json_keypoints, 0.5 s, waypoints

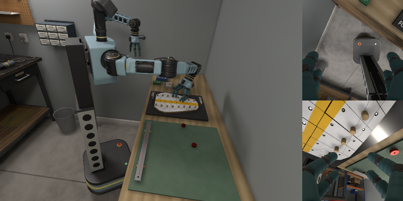R 482 -278 120, -48 -10 -87, 24 -97 -1, 50, tips 19 -33 131, 19 33 131, -19 34 131, -19 -34 131. L 348 231 290, -1 0 -100, 0 -100 0, 112, tips 19 66 131, 19 -66 131, -19 -66 131, -19 66 131. Base. Camera -87 -1045 678, 36 76 -54, 91 -40 5
{"right": {"points": [539.7, -266.0, 224.4, 473.5, -244.4, 120.6, 490.0, -312.5, 119.5], "thumb": [18.8, -33.2, 131.3], "index": [18.6, 33.1, 130.9], "middle": [-18.6, 33.7, 131.0], "ring": [-18.6, -33.5, 131.0]}, "left": {"points": [349.0, 231.3, 410.3, 348.3, 165.1, 290.5, 348.1, 296.8, 290.1], "thumb": [18.6, 66.1, 131.0], "index": [18.6, -66.1, 131.0], "middle": [-18.6, -66.1, 131.0], "ring": [-18.6, 66.2, 131.0]}, "base": [0.0, 0.0, 0.000]}

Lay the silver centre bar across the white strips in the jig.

{"right": {"points": [528.1, -271.2, 228.4, 462.8, -248.9, 124.0, 479.4, -317.5, 122.9], "thumb": [18.8, -33.9, 131.2], "index": [18.6, 33.7, 130.8], "middle": [-18.6, 33.8, 131.0], "ring": [-18.6, -33.3, 130.8]}, "left": {"points": [336.2, 225.7, 414.9, 336.7, 160.0, 294.8, 336.5, 291.7, 295.0]}, "base": [-59.9, -23.2, -0.010]}
